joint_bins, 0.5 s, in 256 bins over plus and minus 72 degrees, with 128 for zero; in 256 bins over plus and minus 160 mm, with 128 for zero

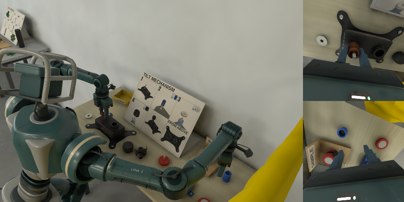R joints 97 72 -84 66 -94 104 -123, 447 -572 105, -1 0 -100, -89 -45 1, 61. L joints 98 32 -88 115 99 -93 77, 377 83 80, 0 0 -100, -10 -100 0, 32. Torso joints 255. Base. Camera -284 -748 926, 64 50 -58, 64 -77 5

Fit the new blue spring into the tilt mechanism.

126 113 128 95 124 123 135 141 128 128 128 128 128 128 128 0 128 128 128 128
